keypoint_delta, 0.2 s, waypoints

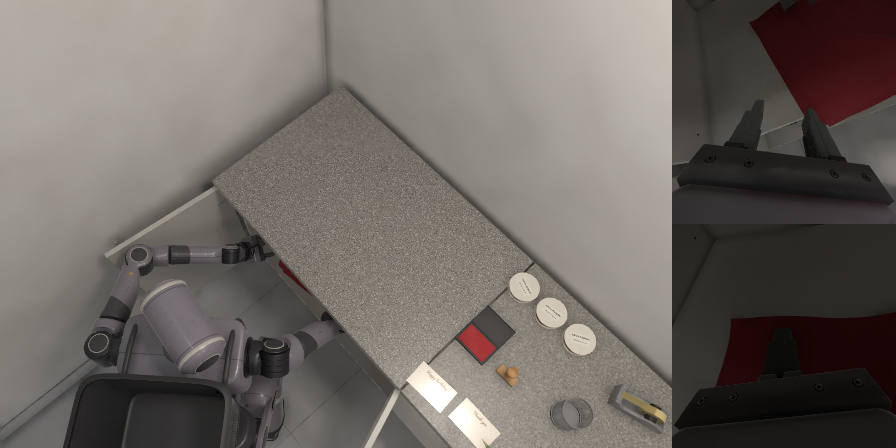R 23 1988 871, 14 65 75, 91 22 -35, 0. L -265 1907 736, 57 70 43, 23 37 -90, 51. Camera 2509, -1 92 39, 100 1 0

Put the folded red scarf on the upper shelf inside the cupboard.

R504503505505498502504498501 L500500500500500500500501500
